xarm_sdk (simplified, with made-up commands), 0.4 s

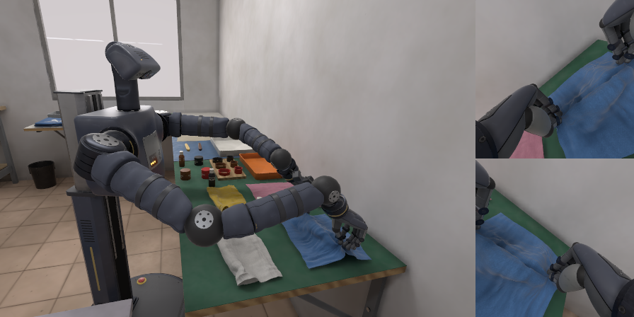R 744 -180 55, 0 5 -100, 94 35 2, 0, tips 14 42 122, 22 48 125, 3 48 126, -13 47 121, -27 49 109. L 678 -4 54, 4 -4 -100, -98 -21 -3, 0, tips 15 -37 123, 22 -48 125, 4 -45 124, -12 -47 122, -28 -48 109. Base. Camera 449 -821 522, -4 94 -33, 100 5 3
right.set_servo_cartesian([744.0, -179.7, 55.0, 178.9, -2.4, 110.6])
right.set_gripper_position(0)
right.move_thumb(13.9, 42.5, 122.5)
right.move_index(21.7, 48.2, 125.0)
right.move_middle(2.8, 48.1, 125.6)
right.move_ring(-13.0, 46.8, 121.5)
right.move_little(-27.2, 49.1, 109.3)
left.set_servo_cartesian([677.8, -4.1, 53.8, -178.4, -2.4, -77.8])
left.set_gripper_position(0)
left.move_thumb(14.9, -37.0, 122.7)
left.move_index(21.6, -48.1, 124.9)
left.move_middle(4.4, -45.2, 124.1)
left.move_ring(-12.3, -47.3, 121.8)
left.move_little(-27.6, -48.5, 108.7)
base.move(0.0, 0.0, 0.0)

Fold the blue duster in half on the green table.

right.set_servo_cartesian([743.5, -179.6, 60.6, 178.9, -2.4, 110.6])
right.move_thumb(21.7, 79.9, 97.9)
right.move_index(17.1, 22.7, 110.5)
right.move_middle(5.8, 34.7, 117.7)
right.move_ring(-12.9, 47.6, 121.4)
right.move_little(-27.6, 49.8, 109.3)
left.set_servo_cartesian([678.4, -3.9, 59.7, -178.4, -2.4, -77.8])
left.move_thumb(20.7, -75.1, 100.7)
left.move_index(17.1, -23.1, 110.5)
left.move_middle(4.9, -34.6, 117.4)
left.move_ring(-12.3, -47.2, 121.8)
left.move_little(-27.5, -48.4, 108.7)
